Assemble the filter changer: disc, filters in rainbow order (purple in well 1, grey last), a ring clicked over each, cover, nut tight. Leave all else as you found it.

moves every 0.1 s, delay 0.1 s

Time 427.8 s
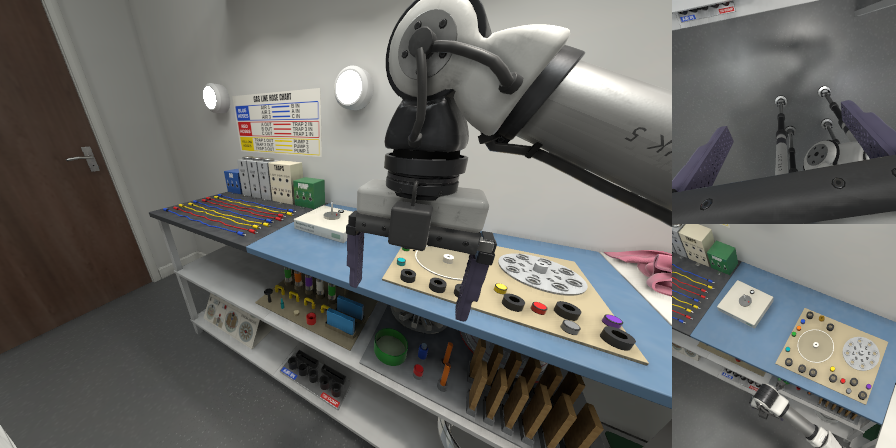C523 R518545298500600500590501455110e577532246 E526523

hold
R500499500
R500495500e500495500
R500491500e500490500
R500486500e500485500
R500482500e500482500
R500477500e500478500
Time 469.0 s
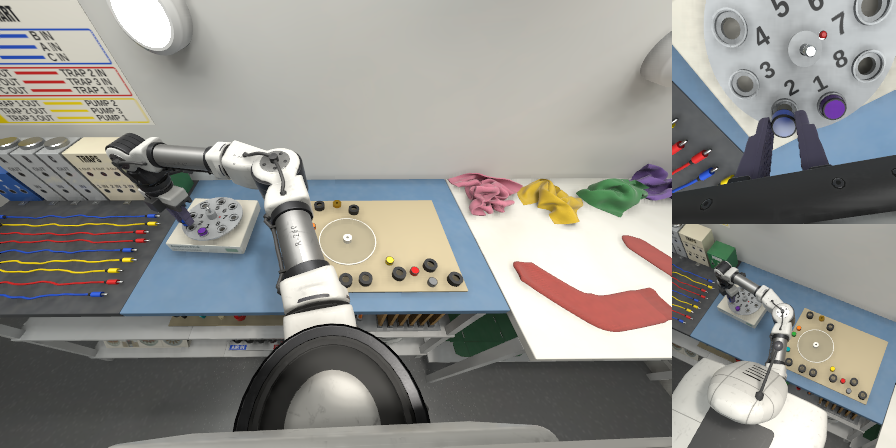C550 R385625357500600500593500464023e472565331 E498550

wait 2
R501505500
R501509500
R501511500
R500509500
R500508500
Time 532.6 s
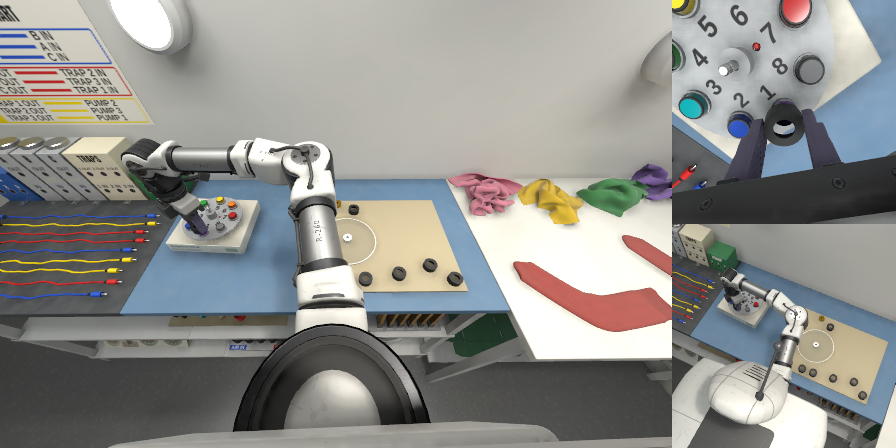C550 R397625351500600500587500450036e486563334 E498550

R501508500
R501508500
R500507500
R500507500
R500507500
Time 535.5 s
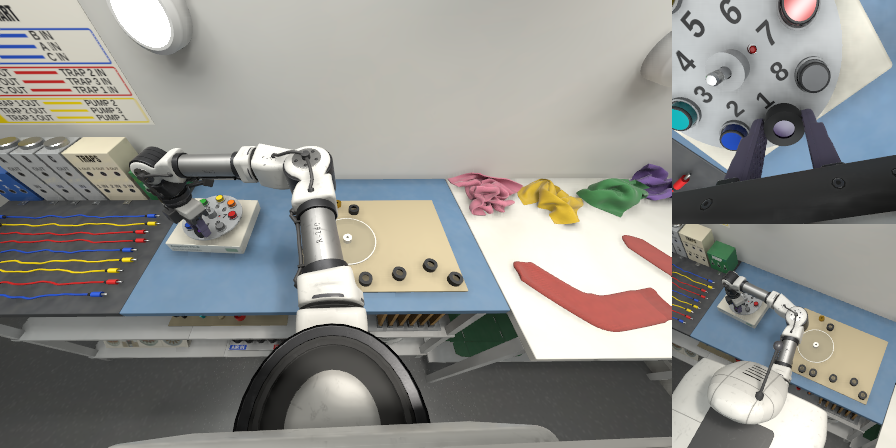C550 R397630351500600499587500450036e486565334 E498550

hold
hold
hold
hold
R500499500
R500493500
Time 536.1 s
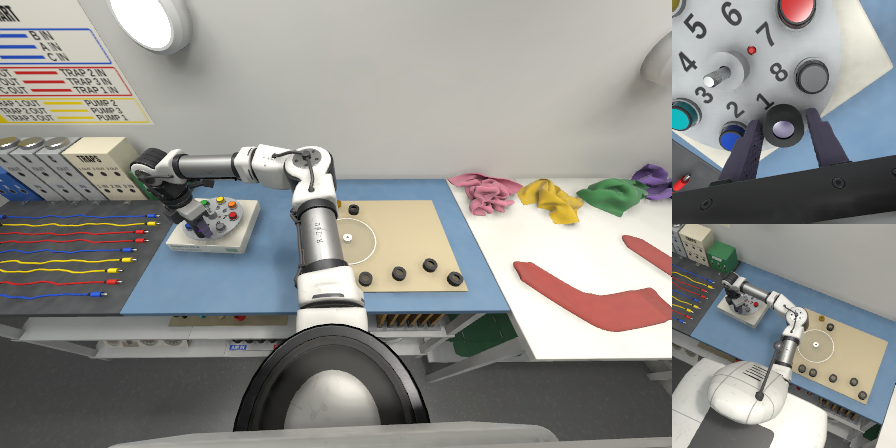C550 R397631351500600500587500450044e486565334 E498550

R502485499
R514479495500497500500
R529478490500493500500
R542487485499490500500
R549497482499488500500
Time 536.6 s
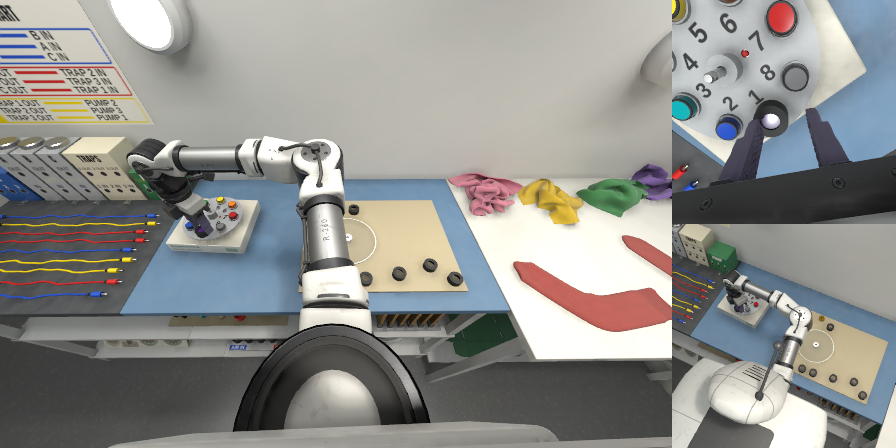C550 R403623349500600501589500454044e492561334 E498550

R552505481499488500500e553504497
R553507481500488500500
R553508480499488500500
R553508480499487499500
R553507480499487499500
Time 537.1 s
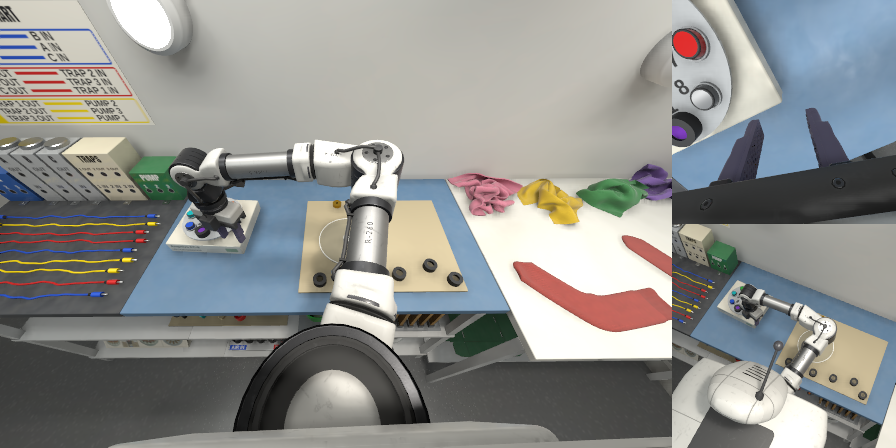C550 R428624340499600501596501473044e519561331 E498550

R552507481500487499500
R552507481500488500500
R552508481499488500500
R553508480499488500500
R552507480499487499500
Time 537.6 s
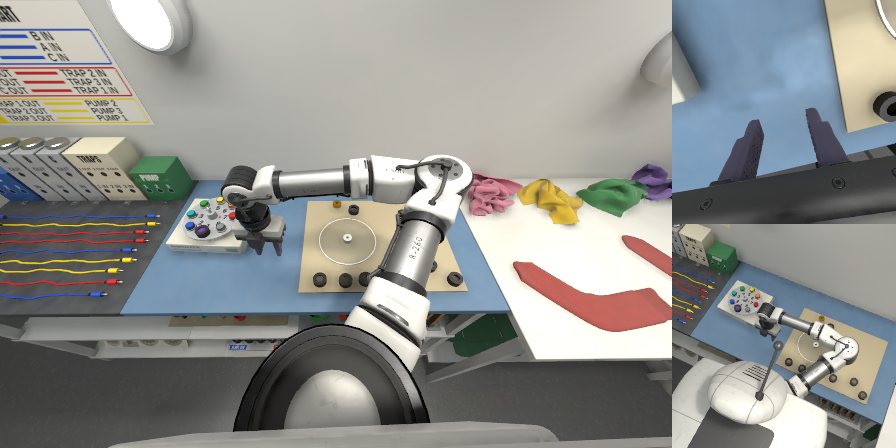C550 R455628330499600501600501495044e545563320 E498550

R552508481499487499500
R550510482500488499500
R544513484500490500500
R535515487500492500500e528511465
R521515492499495500500
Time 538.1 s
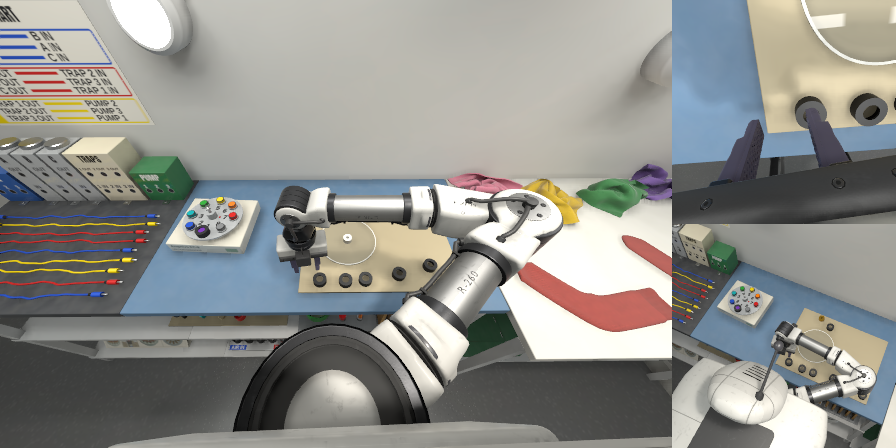C550 R480633321500600501599500516044e568565300 E498550

R510512496
R503507499
hold
hold
hold
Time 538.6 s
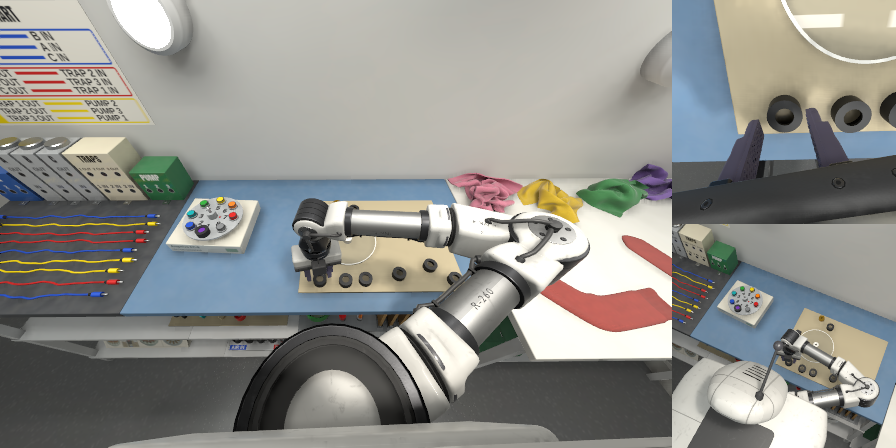C550 R486638319500600500598500520044e573568294 E498550

R500504500
R500508499
R500512499
R500512500
R500510500
R500507501
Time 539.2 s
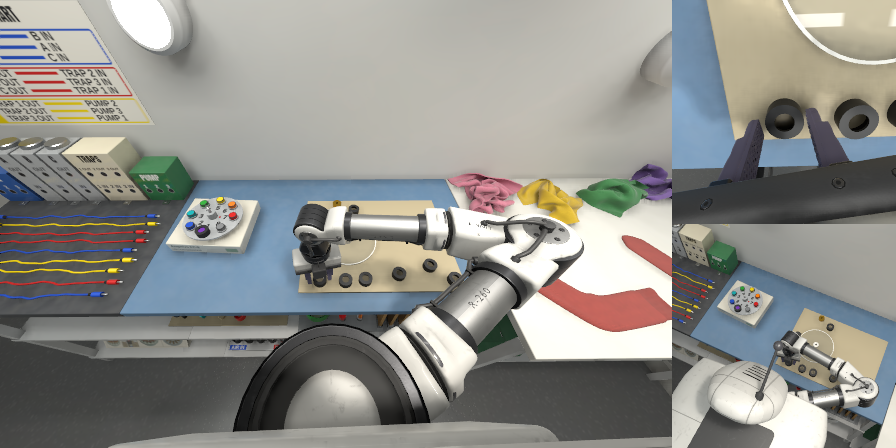C550 R486642318500600500598500520044e573570294 E498550

hold
R500501500
hold
R500500500500500500479
hold
hold
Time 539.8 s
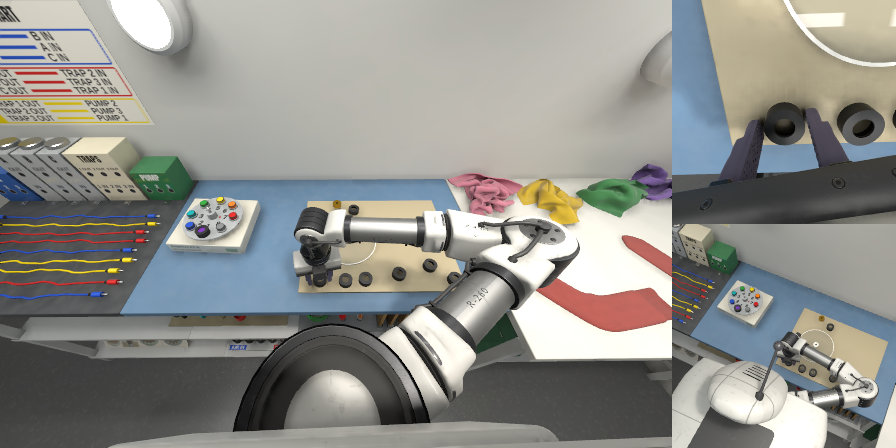C550 R486644318500600500598500520044e573571294 E498550

hold
hold
hold
R499496500
R497489501
R487482505
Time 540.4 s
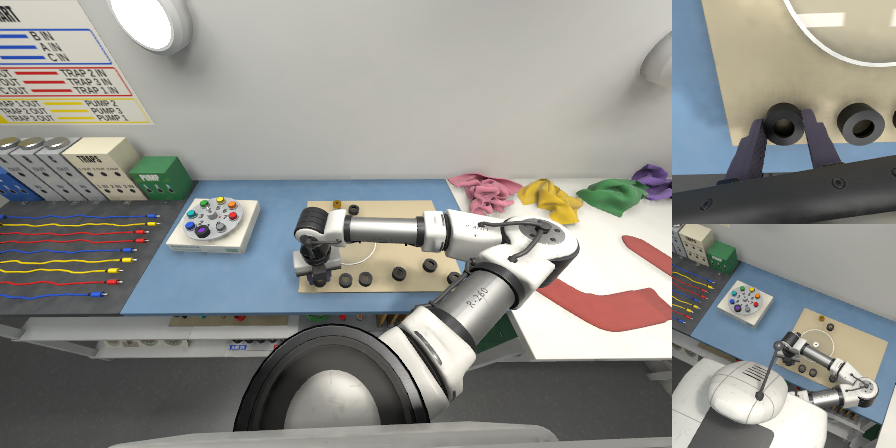C550 R486643318500600500598500520036e572571295 E498550

R473477511
R460477516
R452482518
R448487519
R447489520
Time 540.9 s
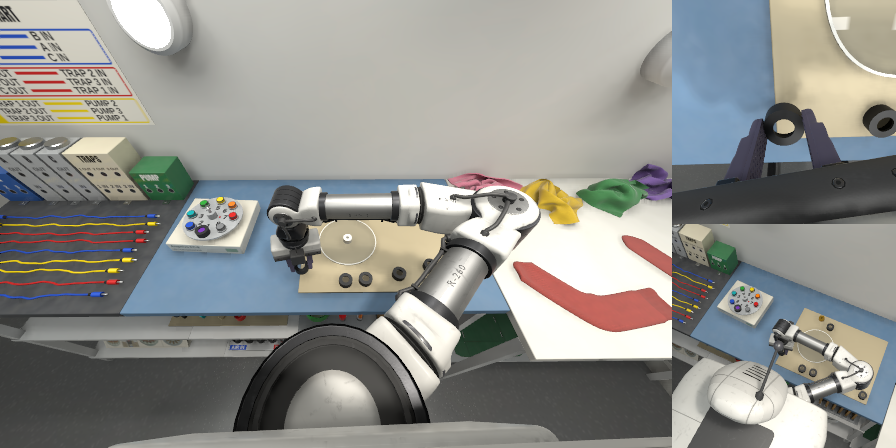C550 R472633324500600500598500520036e560566309 E498550

R447489520501500500500
R448489520
R448489520
R448489520
R447489520
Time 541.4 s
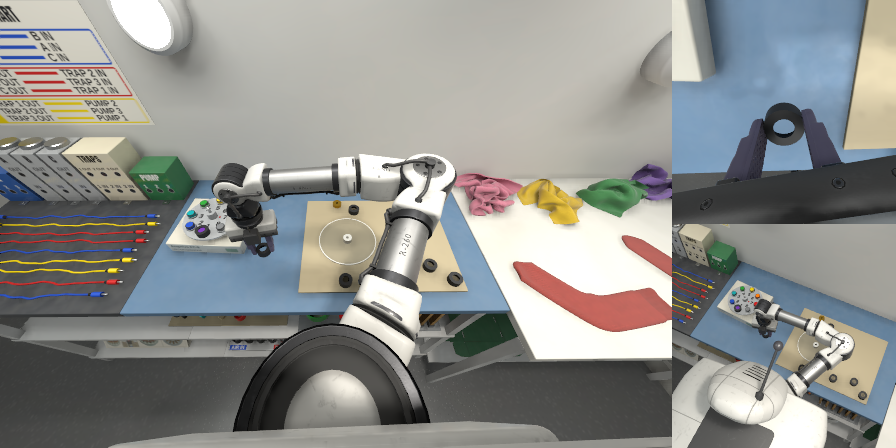C550 R445628334500600500598500520036e535564326 E498550

R447490520
R448490520
R448490520
R448489520
R448489520
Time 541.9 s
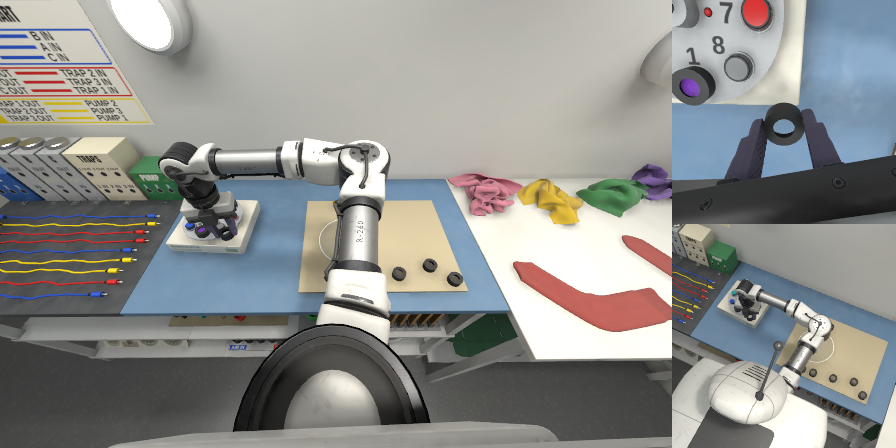C550 R418622344500600499598500520036e508562334 E498550

R448491521
R448494521
R453501519
R462512515
R475518511
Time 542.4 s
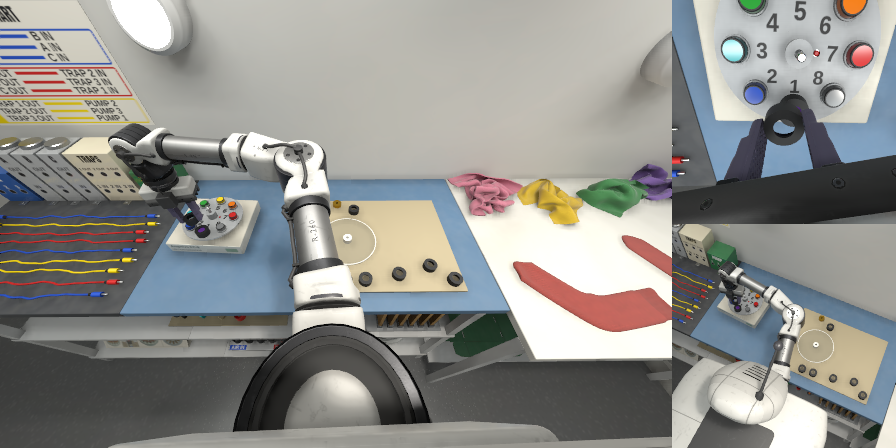C550 R392618354500600499598500520036e480562333 E498550

R488518506
R497512502
hold
hold
hold
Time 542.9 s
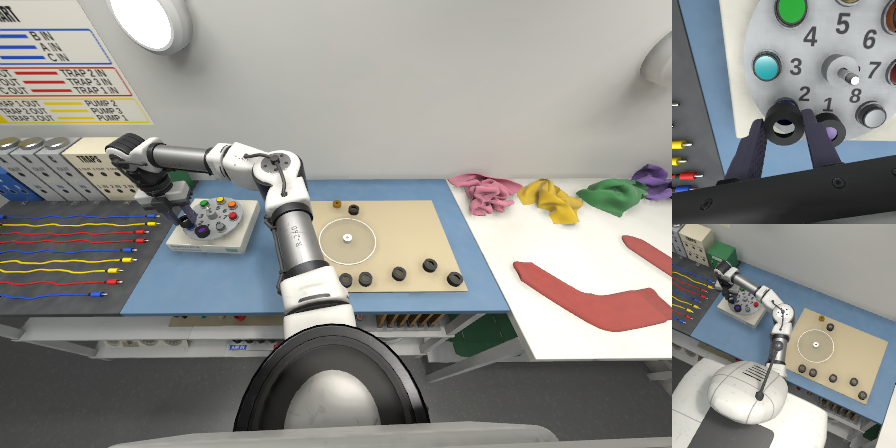C550 R385625356500600500598500520036e472566331 E498550

R501504501
R501508501
R501510501
R501509501
R501507501
